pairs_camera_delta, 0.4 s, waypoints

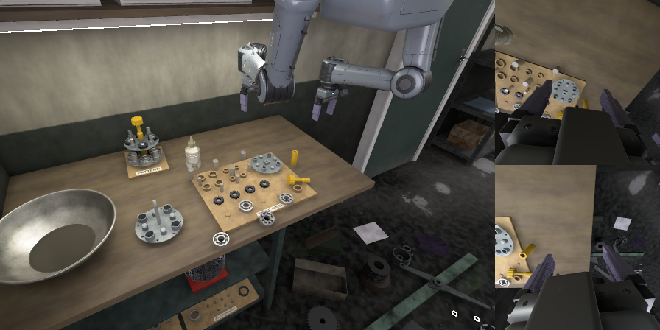R 339 -228 1199, -4 80 59, 77 -35 53, 94. L 26 -254 1129, -4 80 60, 77 -36 53, 94. Base. Camera 1519, 4 -80 -60

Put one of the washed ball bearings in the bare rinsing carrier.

R: position x=+0 y=+0 z=+0 | L: position x=-6 y=+59 z=-70 rotation rx=+0.7 ry=-0.4 rz=+0.8 grip=-26 | base forward=+0 left=+0 turn_left=+0.0
